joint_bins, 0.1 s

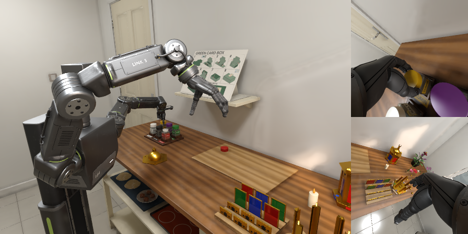R joints 151 16 -130 66 126 -73 36, 568 -108 1299, 0 0 -100, 100 0 0, 81, tips 13 -10 103, 18 89 104, 3 90 105, -11 90 102, -24 88 86. L joints 63 110 -81 62 71 -64 69, 155 840 953, -1 -1 -100, 29 -96 1, 42, tips 13 -10 105, 20 -65 106, 5 -65 106, -9 -33 56, -18 -33 50. Torso joints 672. Base. Camera 619 -787 1491, -21 93 -29, 98 20 -5

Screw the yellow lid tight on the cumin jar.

128 128 128 128 128 128 128 255 128 128 128 128 128 128 128 128 128 128 128 128 128 128 128 143 132 121 122 155 141 63 85 128 125 127 128 130 128 128 129 127 128 128 127 128 128 128 128 128 128 128
